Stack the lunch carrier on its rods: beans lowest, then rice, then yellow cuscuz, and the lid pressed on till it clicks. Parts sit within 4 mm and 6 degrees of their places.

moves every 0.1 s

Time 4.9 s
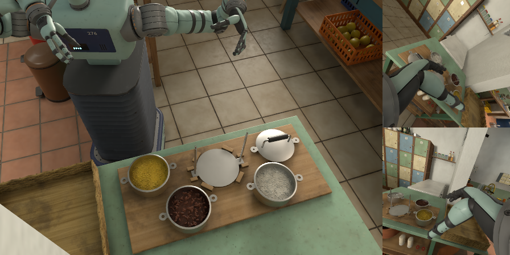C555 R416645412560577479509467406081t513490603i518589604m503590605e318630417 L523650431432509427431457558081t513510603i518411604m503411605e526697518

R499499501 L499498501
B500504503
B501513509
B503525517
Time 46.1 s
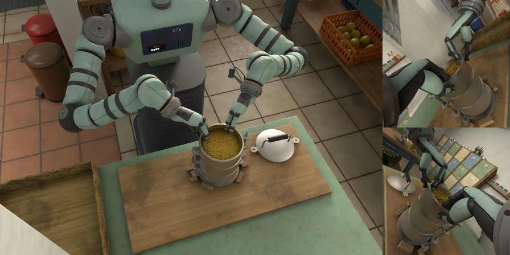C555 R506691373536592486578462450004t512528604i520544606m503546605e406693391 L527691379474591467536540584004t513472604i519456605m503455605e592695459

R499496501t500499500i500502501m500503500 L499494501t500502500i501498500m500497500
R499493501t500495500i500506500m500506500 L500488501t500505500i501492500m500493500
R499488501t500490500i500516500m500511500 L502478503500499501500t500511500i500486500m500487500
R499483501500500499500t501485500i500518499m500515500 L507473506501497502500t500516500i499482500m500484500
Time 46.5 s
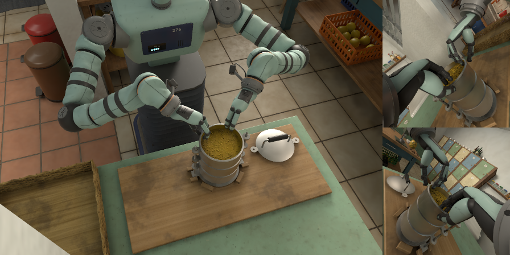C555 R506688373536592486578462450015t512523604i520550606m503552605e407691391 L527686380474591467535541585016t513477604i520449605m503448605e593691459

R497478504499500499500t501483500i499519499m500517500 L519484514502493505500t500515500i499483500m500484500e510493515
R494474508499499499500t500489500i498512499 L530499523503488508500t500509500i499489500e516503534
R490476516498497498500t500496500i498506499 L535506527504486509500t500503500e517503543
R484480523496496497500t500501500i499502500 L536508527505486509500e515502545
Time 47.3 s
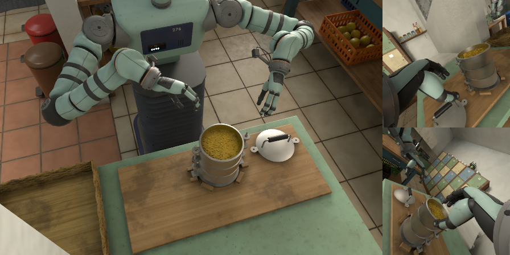C555 R494672386546587481578451461046t513510605i518569606m503569605e395686392 L555689397464587466492533594045t513490604i518432605m503432605e604690492

R475500498495495495500 L535524499504486509500
R480507487496496496500 L533529489504487508500
R486508483498497498500 L526528483504489506500
R491507485499498499500 L519524482503492504500
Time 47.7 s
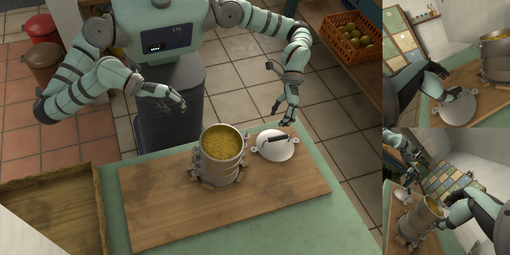C555 R486673382552583480577444469046t513510604i518569606m504569605e385693398 L569701393459584464470525592045t513490604i518432605m503432605e602696496

R495505491499499499500 L512516487501495503500e494515490
R497502496 L506509493501497501500e495512492
L502503497500498500500e497505495
Le499501497
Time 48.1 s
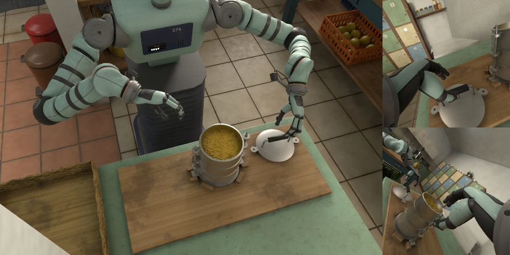C555 R485675379553582479577443471046t513510604i518569606m504569605e384695400 L572706389459583463465522591045t513490604i518432605m503432605e601701494

hold
hold
hold
hold
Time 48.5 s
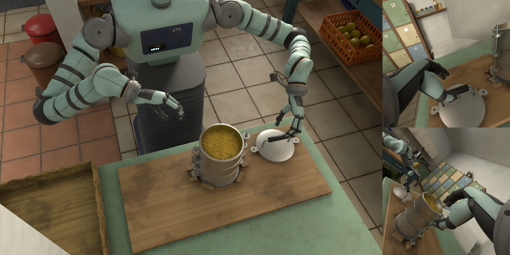C555 R485675379553582479577443470046t513510604i518569606m504569605e384695400 L572706389459583463464523591045t513490604i518432605m503432605e601701494

R498498501
hold
hold
R499499500
hold
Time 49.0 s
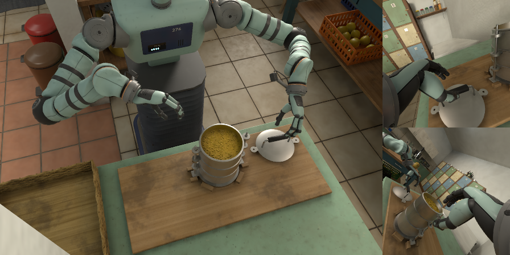C555 R484675379553582479577443470046t513510604i518569606m504569605e383695400 L572706389459583463464523591045t513490604i518432605m503432605e601701494

hold
L499502500t500494500i500505500m500505500
L498507499
L497514498i500505500m500505500
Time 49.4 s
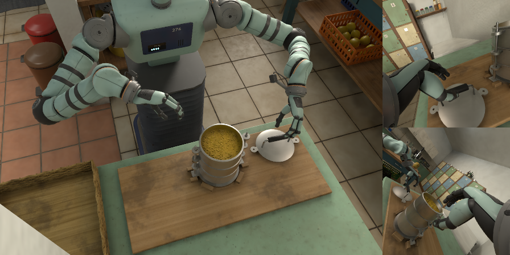C555 R484675379553582479577443470046t513510604i518569606m504569605e383695400 L572708388459583463464523591038t513486604i518435605m503435605e600702494

L496519497501500499500t500496500i500505500m500505500
L496516497t500496500i500506500m500505500
L497509498500500500500i500506500m500505500
L498504500t500496500i500506500m500505500
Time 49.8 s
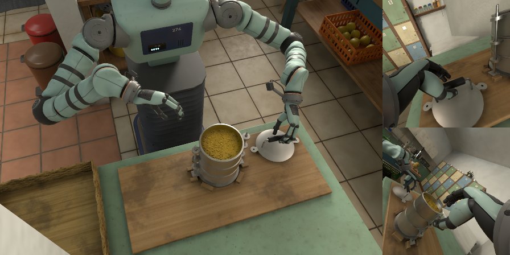C555 R484675379553582479577443470046t513510604i518569606m504569605e383695400 L571715387460584464465522591029t513482604i518441606m503440605e598706493

Lt499496500i500506500m500505500
Li500506500m500505500
Lt500496500i500506500m500505500
Lt500496500i500506500m500505500
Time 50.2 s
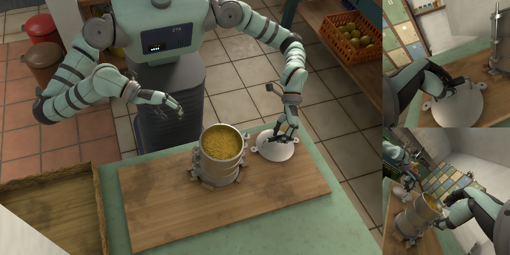C555 R484675379553582479577443470046t513510604i518569606m504569605e383695400 L571716387459584464465522591018t513478604i518448606m503447605e598706493

Lt500496500i499501500m500505500
Lt500501500m500506500
Lt500496499i499505498m500501499
Lt501490497i500509497m500502498
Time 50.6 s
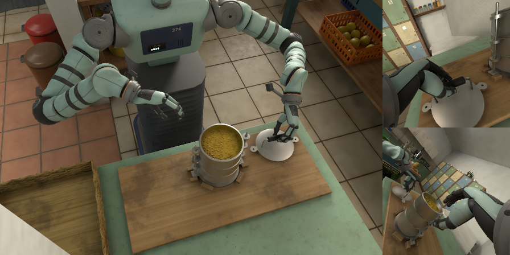C555 R484675379553582479577443470046t513510604i518569606m504569605e383695400 L571716387459584464465522591015t513478605i517450606m503450606e598706493

Lt501484496i500511497m500503498
Lt501485496m500504498
hold
Li499510496
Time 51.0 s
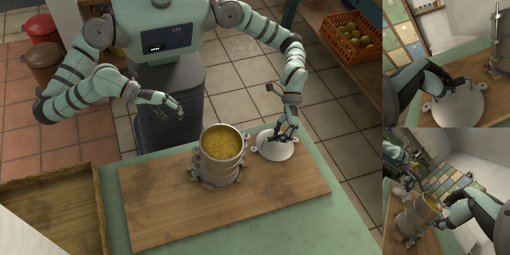C555 R484675379553582479577443470046t513510604i518569606m504569605e383695400 L571716387459584464465522591013t513476604i518451606m503450605e598706493

hold
hold
Rt500505500i500495500m500495500 L499494501
L499487501
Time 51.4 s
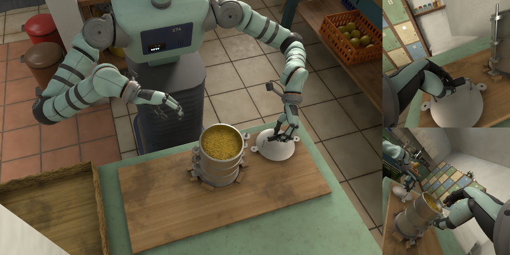C555 R484675379553582479577443470042t513512605i518567606m504566605e383695400 L571714387459584464465522591013t512476604i518452606m503450605e598706493

Rt500505500i500495500 L499478501
Rt500504500i500494500m500496500 L499468501
Rt500504500i500494500m500496501 L498459501500499500500e507479488
Rt500504500i500494500m500496501 L497451500
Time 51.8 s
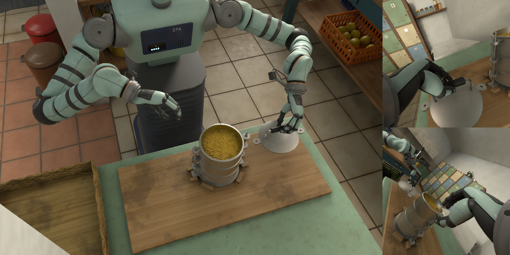C555 R484675379553582479577443470031t513517605i518560606m504561605e383695400 L570700387460584464464522591013t512476604i518452606m503450605e601699490

Rt500504500i500494500m500495500 L495447499500499500500
Rt500504500i500494500m500494500 L493447498500499500500
Rt500504500i500494500m500494500 L493447498499499500500
Rt500505500i500494500m500495500 L490448497499499500500e501471478
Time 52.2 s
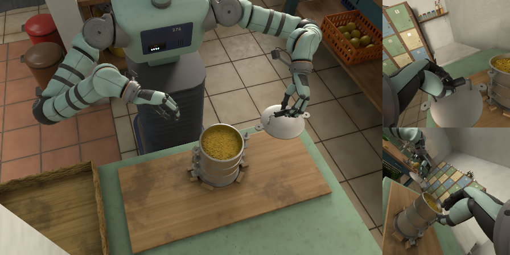C555 R484675379553582479577443470019t513521605i518552606m504555606e383695400 L568677386460584463462522590013t512476604i518452606m503450605e604683483

Rt500505500i500494500m500494500 L479456493500499500500t503486496i499510496e497476470
Rt500505500i500493500m500494500 L467467488500499500500e492482463
Rt500505500i500493500m500494500 L458481483e487490459
Rt500505500i500494500m500494500 L453493481499499500500e483496457
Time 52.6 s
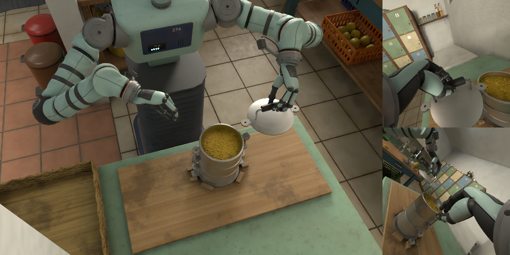C555 R484675379553582479577443470007t513527605i518545606m504548606e383695400 L553666379461584462461522589013t513476604i518452606m503450605e601675468

Rt500505500m500494500 L451498481e480499457
Rt500505499i500497499m500495499 L451499482e477499458
Rt500505500 L453499482500499500500e474498460
Rt500505500 L455500483
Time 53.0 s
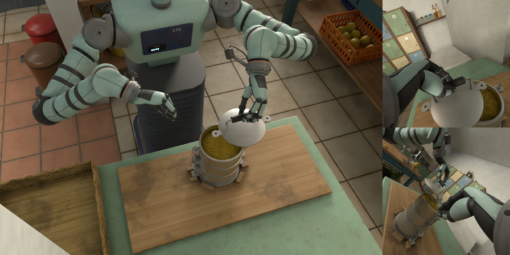C555 R484675379553582479577443470000t513532604i518542605m504543605e383695400 L534666371462584462460522589013t513476604i518452606m503450605e591673450

Rt500505500 L461502486
Rt500503499i500497499m500499500 L470505489
Rt500504498m500498500 L483506494
Rt500504498 L493506499
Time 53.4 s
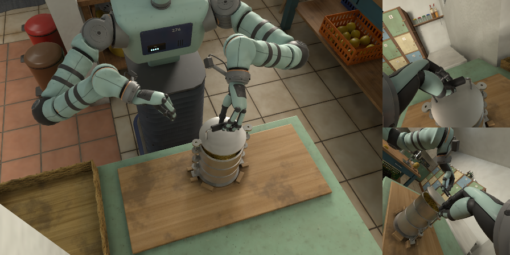C555 R484675379553582479577443470000t513534605i518542605m504542605e383695400 L520669366462584462460522589013t513476605i518452606m503450605e582673440

L498503501
Ri499497499
hold
hold
hold
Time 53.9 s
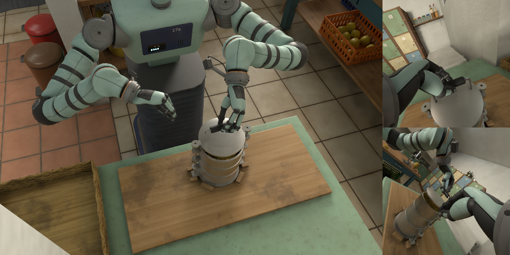C555 R484675379553582479577443470000t513534604i518542605m504541605e383695400 L520670366462584462460522589013t513476605i518452606m503450605e582674440

hold
L501498502
hold
hold
hold
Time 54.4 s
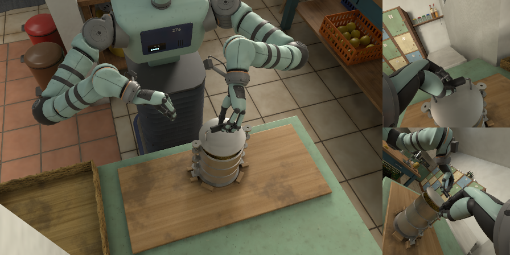C555 R484675379553582479577443470000t513534604i518542605m504541605e383695400 L520670366462584462460522589013t513476605i518452606m503450605e582674440

L501500501500500502500
L502501500500501503500
R501498502 L502503500500501503500
L502505500501501502500
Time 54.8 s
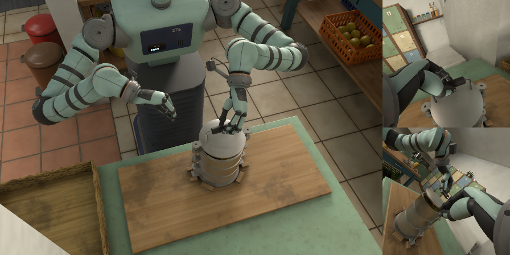C555 R484675379553582479577443470000t513534604i518542605m504541605e383695400 L521672365458583462460520589013t513476605i518452606m503450605e583676441

L501506501
L500507501
L499507501
L500505502
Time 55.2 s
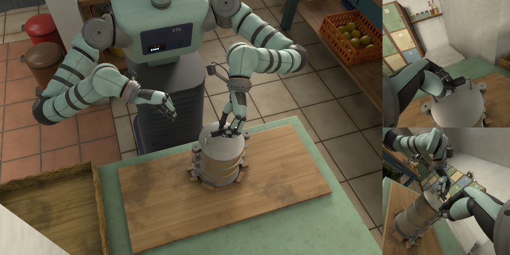C555 R484675379553582479577443470000t513534604i518542605m504541605e383695400 L521675365458583463460519590013t513476605i518452606m503450605e583678442

L500502502
hold
R500499501
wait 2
R504497499501500501500
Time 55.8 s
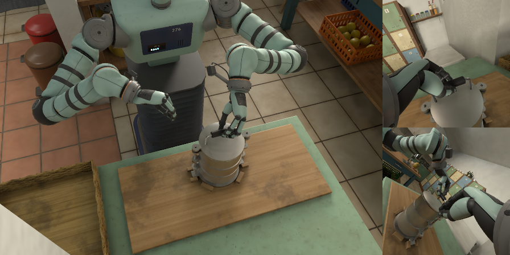C555 R484675379553582479577443470000t513534604i518542605m504541605e383695400 L521676365458583463460519590013t513476604i518451606m503450605e583679442

R509495497502501503500
R517492493504501506500
R524488489507501509500
R531485485509502512500
